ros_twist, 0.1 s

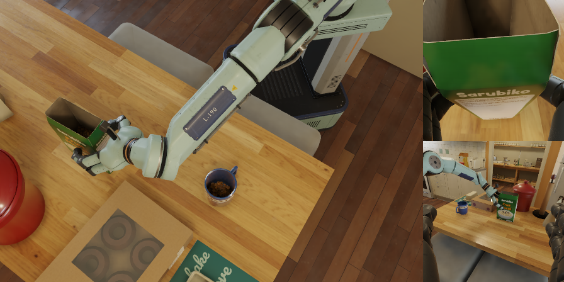R 477 -30 394, 37 92 -11, 93 -37 1, 152, tips 0 -92 177, 15 90 178, -15 90 178. L 798 520 116, 59 -53 -61, -67 -74 0, 72, tips 0 49 176, 15 -45 178, -15 -45 178. Camera 614 965 985, -11 -41 -91, -98 20 3

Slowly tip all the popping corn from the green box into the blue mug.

right_twist: {linear: {x: 0.000, y: 0.000, z: 0.000}, angular: {x: 0.00, y: 0.00, z: 0.00}}
right_gripper: {position: 0.152}
right_thumb: {thumb_x: 0.000, thumb_y: 0.000, thumb_z: 0.000}
right_index: {index_x: 0.000, index_y: 0.000, index_z: 0.000}
right_middle: {middle_x: 0.000, middle_y: 0.000, middle_z: 0.000}
left_twist: {linear: {x: -0.039, y: 0.031, z: 0.042}, angular: {x: 0.00, y: 0.00, z: 0.00}}
left_gripper: {position: 0.095}
left_thumb: {thumb_x: 0.000, thumb_y: 0.025, thumb_z: 0.000}
left_index: {index_x: 0.000, index_y: -0.025, index_z: 0.000}
left_middle: {middle_x: 0.000, middle_y: -0.016, middle_z: 0.000}
